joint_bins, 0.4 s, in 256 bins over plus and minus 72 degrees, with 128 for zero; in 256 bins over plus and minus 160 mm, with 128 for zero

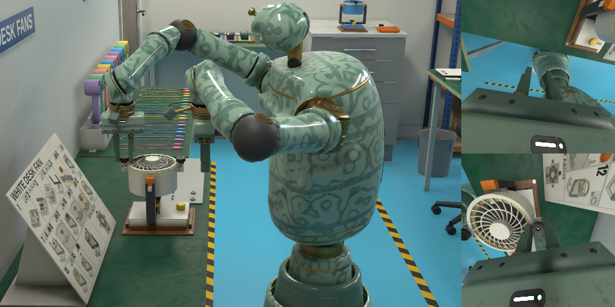R joints 132 8 -126 78 151 -83 170, 556 -50 188, 0 0 -100, 100 -4 0, 23. L joints 116 50 -81 131 152 -122 115, 367 184 242, -1 -1 -100, -18 -98 1, 26. Torso joints 247. Base. Camera 577 1683 807, -17 -93 -33, -98 17 1

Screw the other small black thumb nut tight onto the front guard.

128 128 128 128 128 128 128 89 128 128 128 128 128 128 128 61 128 128 128 128
